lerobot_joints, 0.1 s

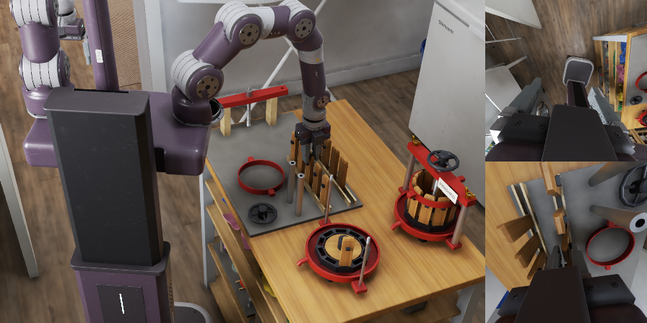R joints 56 47 41 80 0 12 99, 268 -494 127, 0 0 -100, -43 90 0, 23. L joints 8 8 15 125 0 32 -8, 347 225 386, 0 0 -100, 0 -100 0, 94. Torso joints 906. Base. Camera -1302 -405 1408, 77 6 -64, 8 -100 1
{"right_j1.pos": 55.7, "right_j2.pos": 46.9, "right_j3.pos": 41.1, "right_j4.pos": 79.8, "right_j5.pos": 0.1, "right_j6.pos": 12.1, "right_j7.pos": 98.7, "right_grip.pos": 24, "left_j1.pos": 7.5, "left_j2.pos": 7.8, "left_j3.pos": 14.9, "left_j4.pos": 125.2, "left_j5.pos": 0.1, "left_j6.pos": 32.2, "left_j7.pos": -7.6, "left_grip.pos": 100, "t1.pos": 906.3, "forward.pos": 0.0, "left.pos": 0.0, "turn_left.pos": 0.0}

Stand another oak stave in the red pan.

{"right_j1.pos": 55.7, "right_j2.pos": 47.4, "right_j3.pos": 41.1, "right_j4.pos": 79.4, "right_j5.pos": 0.1, "right_j6.pos": 11.9, "right_j7.pos": 98.7, "right_grip.pos": 24, "left_j1.pos": 7.5, "left_j2.pos": 7.8, "left_j3.pos": 14.9, "left_j4.pos": 125.2, "left_j5.pos": 0.1, "left_j6.pos": 32.2, "left_j7.pos": -7.6, "left_grip.pos": 100, "t1.pos": 906.3, "forward.pos": 0.0, "left.pos": 0.0, "turn_left.pos": 0.0}
